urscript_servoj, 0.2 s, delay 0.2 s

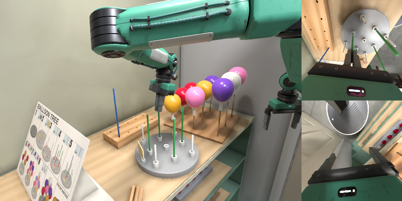R joints -36 -5 -28 137 -21 -105 45, 202 -99 121, 0 0 -100, 50 87 0, 110. L joints 82 53 -108 109 -108 83 -18, 509 322 206, -5 25 -97, -98 -20 0, 6. Torso joints 883. Base. Camera -136 722 569, 80 -45 -39, -51 -86 -5
servoj([-0.6212, -0.0931, -0.4964, 2.3880, -0.3661, -1.8353, 0.7933]) # right
rq_move(0) # right
servoj([1.4392, 0.9166, -1.8816, 1.9042, -1.8831, 1.4534, -0.3097]) # left
rq_move(241) # left
set_torso([0.883])
set_base([0.000, 0.000, 0.0000])

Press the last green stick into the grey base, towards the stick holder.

servoj([-0.6196, -0.0942, -0.4968, 2.3873, -0.3668, -1.8369, 0.7931]) # right
servoj([1.4224, 0.9079, -1.8867, 1.8866, -1.8892, 1.4403, -0.3136]) # left
rq_move(255) # left
set_base([0.000, 0.000, 0.0003])
